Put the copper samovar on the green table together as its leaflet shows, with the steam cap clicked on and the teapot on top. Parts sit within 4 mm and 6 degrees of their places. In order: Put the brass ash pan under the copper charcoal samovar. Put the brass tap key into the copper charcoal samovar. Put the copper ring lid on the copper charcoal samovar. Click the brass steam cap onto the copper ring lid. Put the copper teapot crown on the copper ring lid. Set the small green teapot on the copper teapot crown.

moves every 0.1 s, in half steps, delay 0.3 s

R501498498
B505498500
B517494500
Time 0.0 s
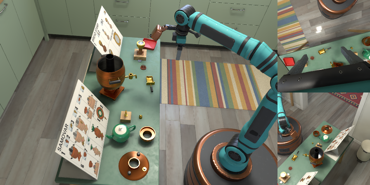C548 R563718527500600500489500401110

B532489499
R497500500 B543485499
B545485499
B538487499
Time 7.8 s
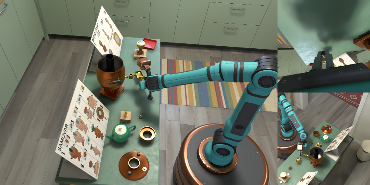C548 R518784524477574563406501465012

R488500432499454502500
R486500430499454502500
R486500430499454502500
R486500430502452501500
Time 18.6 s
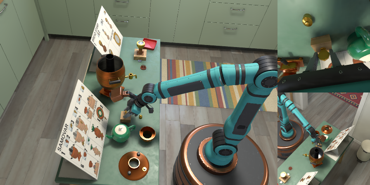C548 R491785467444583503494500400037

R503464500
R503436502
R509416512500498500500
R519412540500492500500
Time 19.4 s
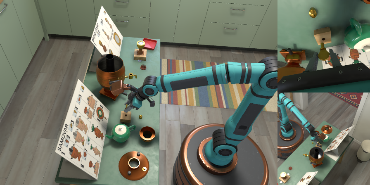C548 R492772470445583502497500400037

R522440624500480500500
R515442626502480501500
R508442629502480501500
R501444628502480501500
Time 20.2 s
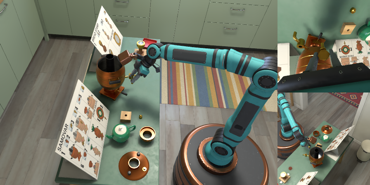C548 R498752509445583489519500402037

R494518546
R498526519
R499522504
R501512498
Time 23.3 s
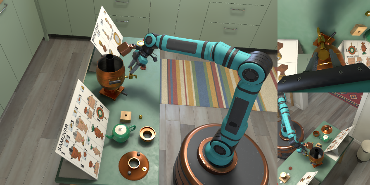C548 R496754526446582483528499404037

hold
R501496498500496500500
R501494498500490500500
R503496500500488500500
R503502500
R501506498
R501510498
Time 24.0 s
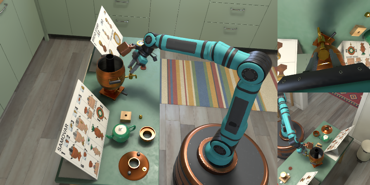C548 R496754526447583482531499405037

R501514498
R501512498
R501512498
R501512498
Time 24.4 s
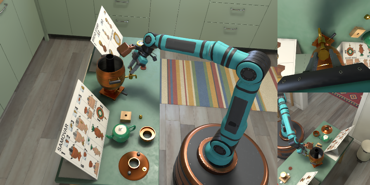C548 R496756526447583480534499406037

R502512497
R502512497
R502512497
R501512498
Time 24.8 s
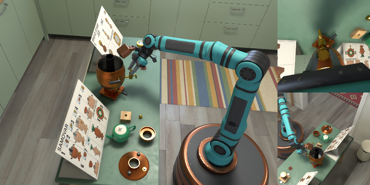C548 R496758526447583480534499406037

hold
hold
hold
R501502498500508500500
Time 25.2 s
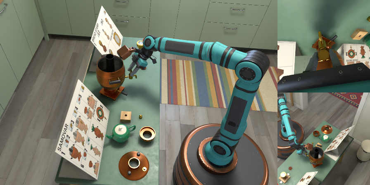C548 R496760526447583480534499406037

R501500498500514500500
hold
R502500497500508500500
hold
hold
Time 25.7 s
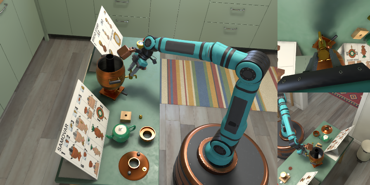C548 R496760526446582482531499405037

hold
R501496498
hold
hold
hold
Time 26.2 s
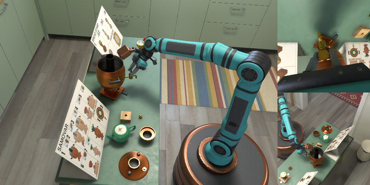C548 R496760526446582484527500404037

R502498497502500501515
R502500497
hold
hold
hold
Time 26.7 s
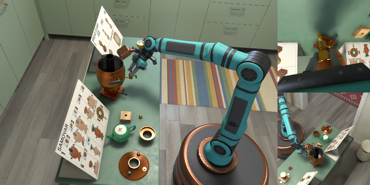C548 R496760527446583484527499404037

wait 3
R510484500
R520470500
R538452494498500499500
R549444480500500497500
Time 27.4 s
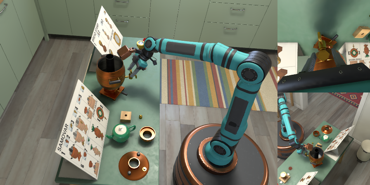C548 R496761526446582484527500404052

R556452445501502493500
R553468410504504488500
R544486379504504485500
R534500366505504484524
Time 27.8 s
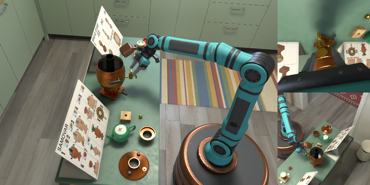C548 R501755526446583484528499404052

R522512362504504482500
R514520363504504482500
R506524363504504482500
R501528363505504484500
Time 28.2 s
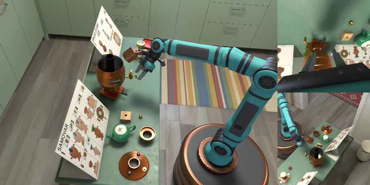C548 R508752509452587487525499403060

R498528364504504485500
R495530364502504484500
R495532364502504484500
R495532364502504484500
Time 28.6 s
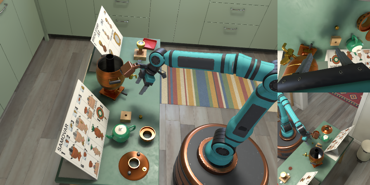C548 R509755487460591491523500403076

R495532364502504484500
R495532364501504483500
R495534364501506483500
R495534364501506483500
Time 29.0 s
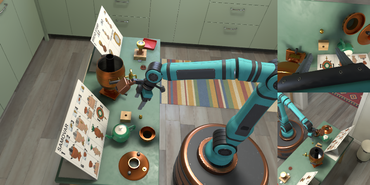C548 R508761465469595494520500402076

R495532364501504483500
R494532363501504483500
R494532363501504483500
R494532363501504483500
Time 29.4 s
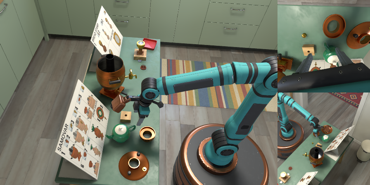C548 R507767443478597496517500401076

R495532364501504483500
R494532365501504483500
R495532371501504483500
R496532379500504484500
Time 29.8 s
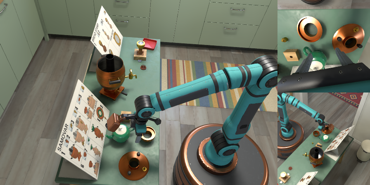C548 R506771424486599498515500401076

R498536409500504487500
R499538440
R499528472
R500516490
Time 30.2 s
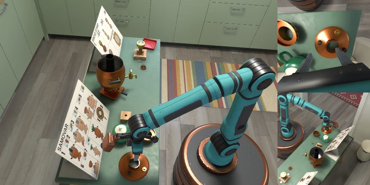C548 R505778400496600500512500401076

hold
hold
hold
hold
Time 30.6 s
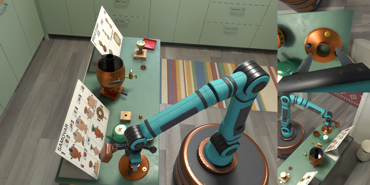C548 R505783392500600500511500401076

hold
R500496503
R501496506
hold
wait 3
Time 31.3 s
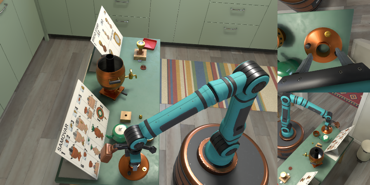C548 R505783393500600500511500401076

R502518504
R502536507
R501544506
R502536504
R502522501
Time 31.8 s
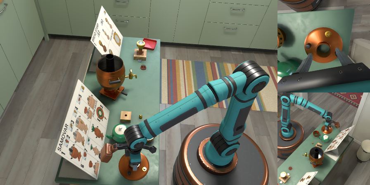C548 R505784393500600500511500401076

R503512502
hold
hold
R502498501
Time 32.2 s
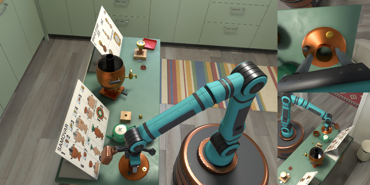C548 R505790393500600500511500401076

R502498501500500500460
R502498501500500500460
R502498501500500500460
R502498501500500500490
R502498501500500500490
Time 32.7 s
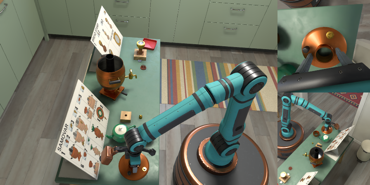C548 R505791394500600500511500401067

R502498501500500500490
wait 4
R502480501
R502462504
R499432512500498500500
R496408525500496500500
R489388543500494500500
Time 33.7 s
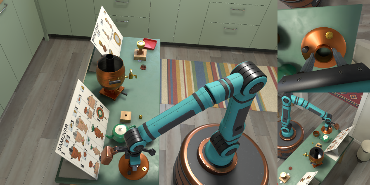C548 R505790393500600500511500401057

R484378559500492500500
R481374572500490500500
R479374578500488500500
R480374581500486500500
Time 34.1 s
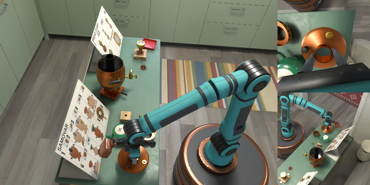C548 R504776398500600500513500401057

R478374582500486500500
R476378585500486500500
R475382590502486501500
R473390596502486501500
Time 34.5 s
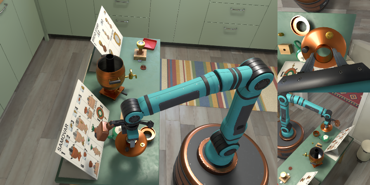C548 R500756410500600499520499402057

R472396603502484501500
R469404610500484500500
R468414618500482500500
R466424624500480500500
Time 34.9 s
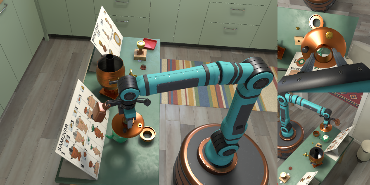C548 R496738424500600499528499404057

R465434628502480501500
R464442632502480501500
R462452636503480500500
R461462637501478498500
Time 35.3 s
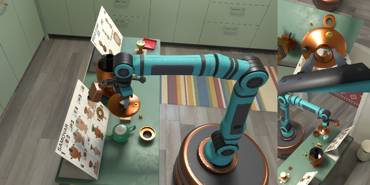C548 R490724443500600499538499408057

R461468640501478498500
R461472640500478500500
R461472640502478501500
R461474640502478501500
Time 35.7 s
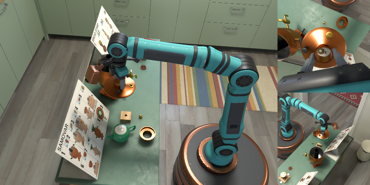C548 R484717465500600499549499413057

R461476640502478501500
R461476640500478500500
R462476638501478498500
R463482631501480498500
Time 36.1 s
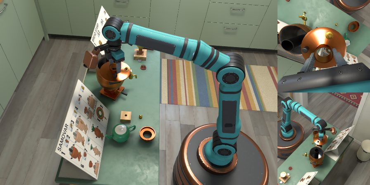C548 R477712488500600499559499420057

R467492619503482500500
R477510584502486501500
R489526550
R495530519
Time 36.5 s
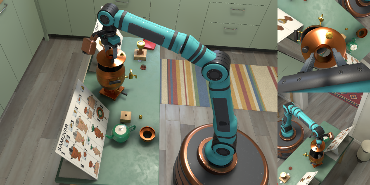C548 R471709508500600499568499427057

R501522506
R500512500
R501506498
hold
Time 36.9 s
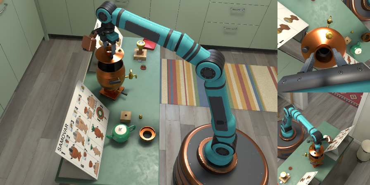C548 R468713519500600499572500431057

hold
hold
hold
hold
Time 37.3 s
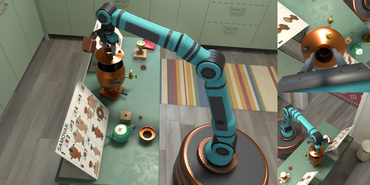C548 R468715519500600500572500431057

R502496497
R502496494
R503496492
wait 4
R501500496
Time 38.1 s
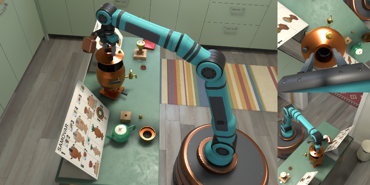C548 R468715519500600500572500431057

R502504494
R502508494
R502508494
R501510496
R502510497
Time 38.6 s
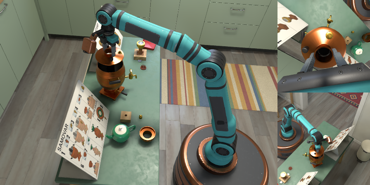C548 R468716518500600499572500431057

R502512497
R502512497
R502512497
R501512498
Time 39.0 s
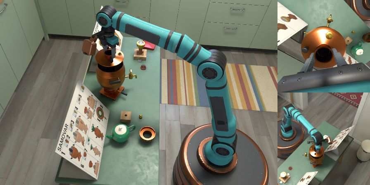C548 R468718518500600500572500431057

R501510498
R501512498
R502512497
R502512497
